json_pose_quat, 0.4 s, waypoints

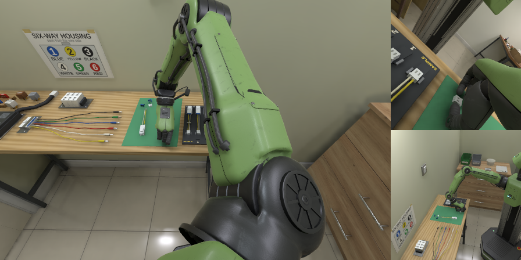R 420 -338 799, 6 15 -99, -63 77 8, 10, tips 17 29 106, 18 65 107, 6 43 75, -10 40 66. Head -55 48. Camera 95 -65 1311, 38 -55 -74, -82 -57 0
{"arm": {"position": [0.420, -0.338, 0.799], "rotation": [0.054, -0.331, 0.940, 0.060], "gripper": 0.010, "thumb": [0.017, 0.029, 0.106], "index": [0.018, 0.065, 0.107], "middle": [0.006, 0.043, 0.075], "ring": [-0.010, 0.040, 0.066]}, "head": [-0.961, 0.839]}

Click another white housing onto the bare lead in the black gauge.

{"arm": {"gripper": 0.002, "thumb": [0.017, 0.033, 0.106], "index": [0.018, 0.058, 0.108], "middle": [0.006, 0.044, 0.075]}}
